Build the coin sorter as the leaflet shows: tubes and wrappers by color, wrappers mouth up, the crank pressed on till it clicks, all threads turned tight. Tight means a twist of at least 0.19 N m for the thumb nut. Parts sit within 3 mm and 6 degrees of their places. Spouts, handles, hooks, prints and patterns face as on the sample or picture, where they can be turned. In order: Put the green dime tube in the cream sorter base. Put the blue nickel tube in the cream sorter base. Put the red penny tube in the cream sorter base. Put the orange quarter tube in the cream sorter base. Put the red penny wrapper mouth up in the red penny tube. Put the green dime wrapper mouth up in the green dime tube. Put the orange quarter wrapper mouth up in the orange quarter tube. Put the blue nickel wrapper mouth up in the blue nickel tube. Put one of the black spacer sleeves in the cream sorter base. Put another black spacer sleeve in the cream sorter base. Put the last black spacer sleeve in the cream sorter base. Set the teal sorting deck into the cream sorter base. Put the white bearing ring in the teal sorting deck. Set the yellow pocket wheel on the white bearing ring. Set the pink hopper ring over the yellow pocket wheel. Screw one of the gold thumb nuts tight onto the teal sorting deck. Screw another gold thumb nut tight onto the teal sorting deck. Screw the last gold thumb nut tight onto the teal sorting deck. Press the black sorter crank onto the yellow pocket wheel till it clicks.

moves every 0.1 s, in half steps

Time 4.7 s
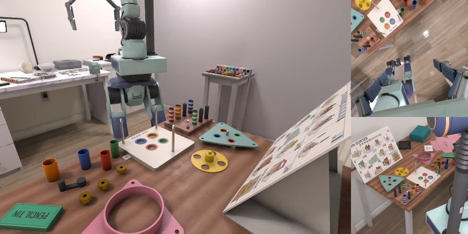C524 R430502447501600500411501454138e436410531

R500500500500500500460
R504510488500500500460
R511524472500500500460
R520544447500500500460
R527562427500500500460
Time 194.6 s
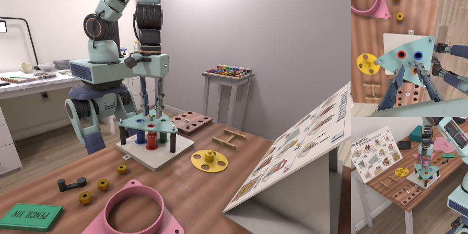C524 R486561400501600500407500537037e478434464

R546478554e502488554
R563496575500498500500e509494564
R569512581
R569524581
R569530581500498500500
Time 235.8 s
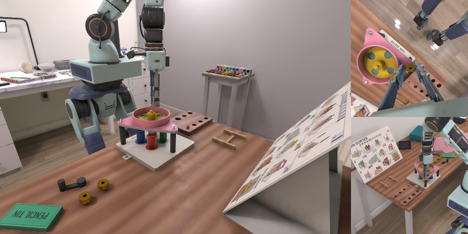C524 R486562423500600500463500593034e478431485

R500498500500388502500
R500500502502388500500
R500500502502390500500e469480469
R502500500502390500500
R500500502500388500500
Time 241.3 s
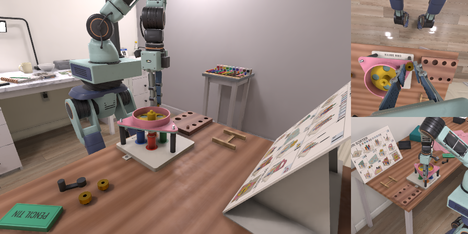C524 R486562424501600501536499593026e484437491

hold
hold
R500500500500500500500
hold
hold
hold
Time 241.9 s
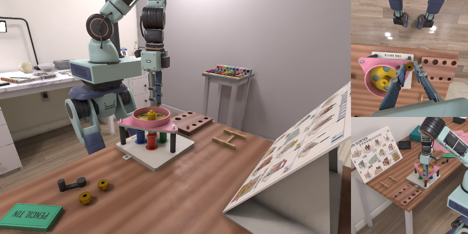C524 R486562424501600501537499593026e484437491

R496500498498464502510
R494500496498428502508
R494500496500406502500
R498500498502396502500
R500500500500390502500e469474471
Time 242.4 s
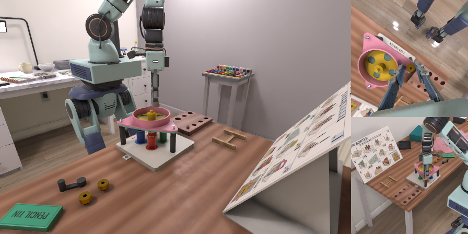C524 R486562423500600500473500596035e479431485

R500500502500388500500
R500500502502388500500
R500498500502390500500
R502500500502388500500e471482473
R500500502502390500500
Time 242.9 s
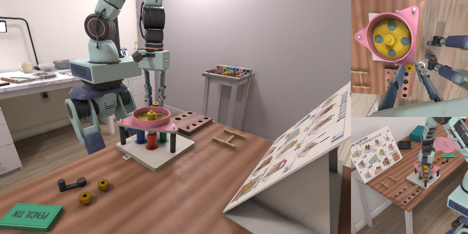C524 R486562423500600500403500526035e470425477

R500500500500388500500
R500500500500388500500
R500500500500390500500
R502500500502390500500
R500500500502390502500e483494479
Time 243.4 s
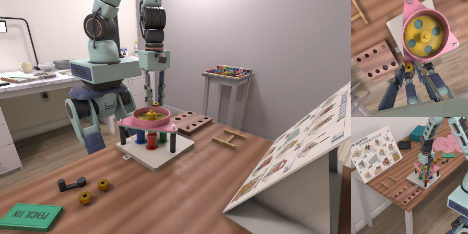C524 R486562423500600500429500429035e462421469

R500500500500392500500
R502500502500388500500
R500500502500388500500
R502500500500390500500
R500500500502390500500e483496481
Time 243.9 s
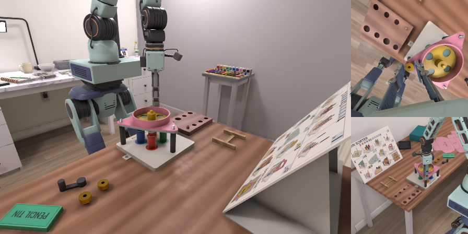C524 R486562423500600500524500403035e457420463

R500500500502390500500
R500500502500390500500
R500500500500390500500
R500500500500390500500
R502500500500390500500
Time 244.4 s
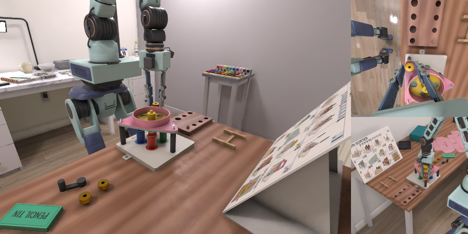C524 R486562423500600500596500470035e452419458

R500500502500390498500e483498485
R500500500500406498500
R500500500500426500483
R500500500500462500500
R500500500500500500500
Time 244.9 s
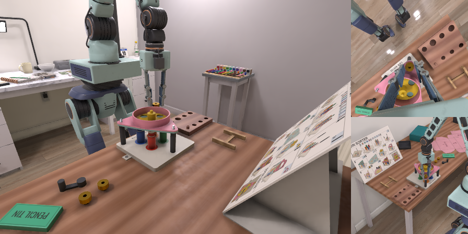C524 R486562423500600500590500543029e448419454

R500500500500540500500
R500500500500572500500
R500500500500594500500
R500500500500604500500
R500500500500608500500
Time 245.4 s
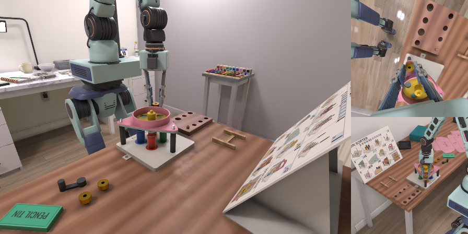C524 R486562423500600500598500479027e451419457

R500500498500610500500
R498500498500610500500
R498500498500610500500e523504523
R498500498500608500500
R498500498500610500500
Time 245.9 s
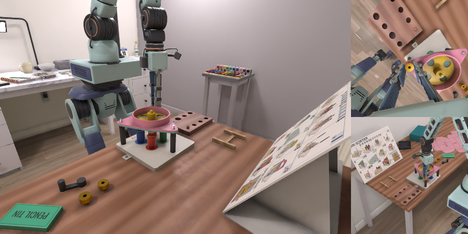C524 R486562423500600500542500409027e457420463

R498500498500610500500
R498500498500610502500
R498500498500610502500
R496500498500610500500
R496500498500610500500e527510527
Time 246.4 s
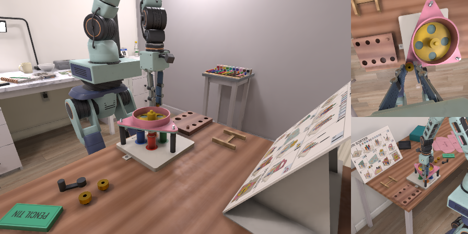C524 R486562424500600500436500423027e462421468

R496500498498610500500
R496500498498610500500
R496500496498606500500
R496500496500580500500
R496498496500552500500
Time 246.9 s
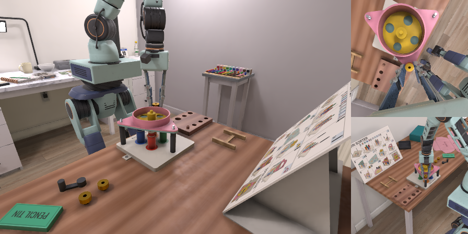C524 R486562424500600501400500506027e469424475

R496498496498538500500
R496498496498536502500
R496498496498536500500
R496498496498542500500
R496498496498566502500e525514525
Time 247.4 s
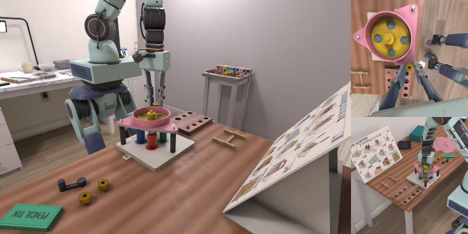C524 R486562424501600501407500538027e471426478

R496498496498592502500
R494498496498608500500
R494498496498612500500
R494498496498610502500e540534540
R494498496498608502500
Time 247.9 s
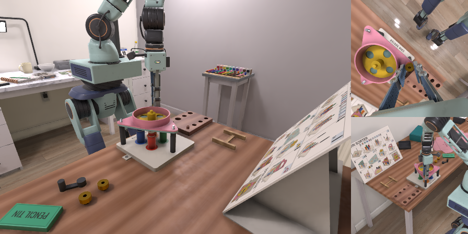C524 R486562424501600501472499596027e480432486

R494498496498594502500
R494498496498576502500
R494498496498544502500
hold
hold
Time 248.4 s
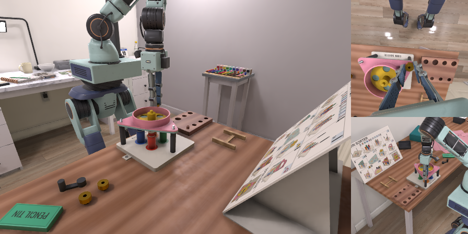C524 R486562424501600501536499593027e484437491

R500500500500500500500
hold
hold
hold
R496500498498464502510
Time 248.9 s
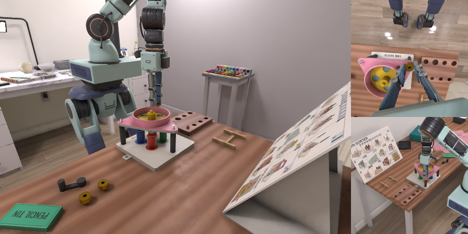C524 R486562424501600501536499593026e484437491

R494498496498428502508
R494498496500406502500
R500500498500394502500
R502500500500388500500e469474471
R500500502502390500500
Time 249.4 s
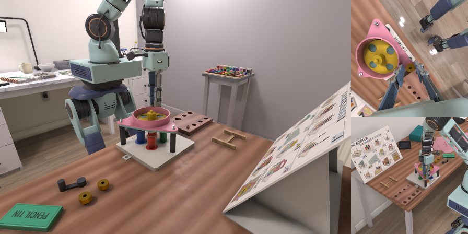C524 R486562423500600500445500583035e477430484

R500500502502388502500
R500500500500390500500
R500500500500390500500
R500500500502390500500
R502500500502390500500e475488473
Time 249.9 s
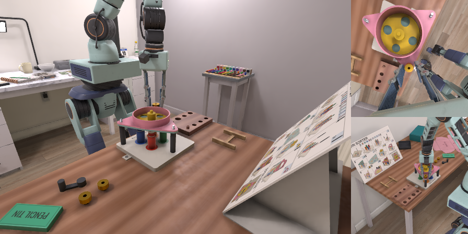C524 R485562423500600500400500505035e468424475

R502500500502390500500
R500500502500388500500
R500500500500388500500
R500500500500390500500
R500500500502390500500
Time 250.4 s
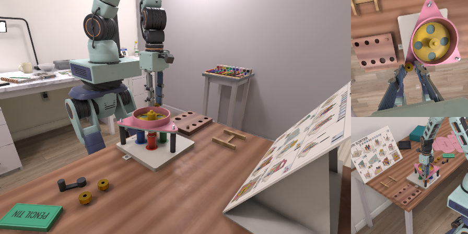C524 R486562423500600500453500412035e461421468

R500500502502388500500e481494481
R500500500500388500500
R502500502500390500500
R500500500500390500500
R500500500500390500500
